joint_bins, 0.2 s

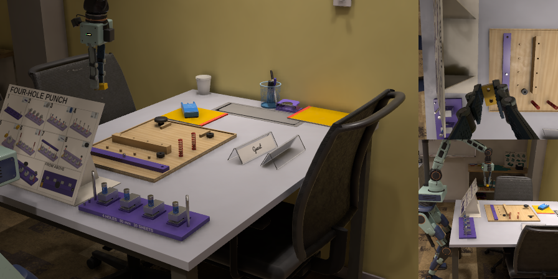R joints -15 16 -18 101 12 65 61, 485 24 297, -1 10 -100, 93 35 3, 21. Torso joints 338. Base. Camera -712 -1403 762, 72 60 -34, 63 -78 -2

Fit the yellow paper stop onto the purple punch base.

138 107 129 148 114 134 71 22 128 128 128 128
